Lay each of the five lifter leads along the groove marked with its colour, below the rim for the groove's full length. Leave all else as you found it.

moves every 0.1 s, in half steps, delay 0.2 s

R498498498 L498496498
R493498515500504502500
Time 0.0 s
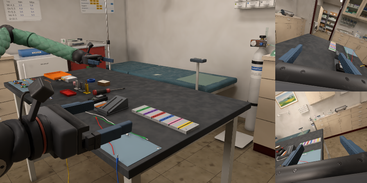C518 R485549357571507570569510428110e356624281 L455559576582507443443495418110e291518630

R486496543497512508500
R480494571495518512500
R477494586493522515500e545486520
R476498596493526517500
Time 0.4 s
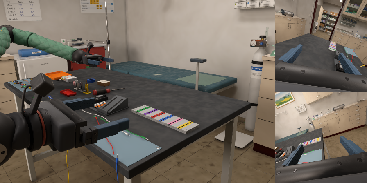C518 R483548365576512564563512423110e358621281 L455559576582507443443495418110e291518630

R476496598495526518500
R474496600494526520500
R474496598492526519500
R474494598492528519500
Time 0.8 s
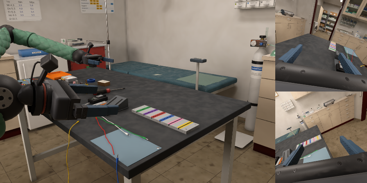C518 R479548386584525549546515413110e372620290 L455559576582507443443495418110e291518630

R474496598492528519500
R474496598492528519500
R472496600492528519500
R472494596492526519500e591424584
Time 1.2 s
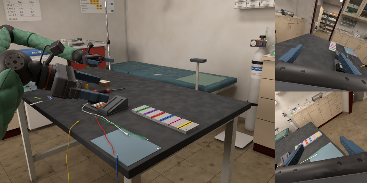C518 R474548407587539529525516405110e393613307 L455559576582507443443495418110e291518630

R474494598492526521500e587380561
R474494596492526519500e580352553
R472496598492526519500e573344562
R472496598492526519500e564344572
